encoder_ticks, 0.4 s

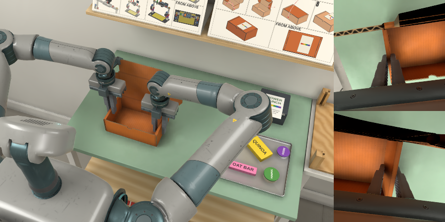R joints 102 28 -109 110 -84 74 -100, 551 -95 31, 0 1 -100, -1 -100 -1, 25. L joints 101 30 -101 110 97 -81 78, 554 108 66, 0 0 -100, -1 -100 0, 9. Torso joints 609. Base. Camera -221 -387 1157, 60 20 -78, 34 -94 1
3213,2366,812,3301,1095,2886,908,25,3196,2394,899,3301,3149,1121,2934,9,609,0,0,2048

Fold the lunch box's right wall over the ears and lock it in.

3223,2358,804,3301,1095,2909,915,10,3195,2393,897,3302,3146,1120,2936,0,609,0,0,2048
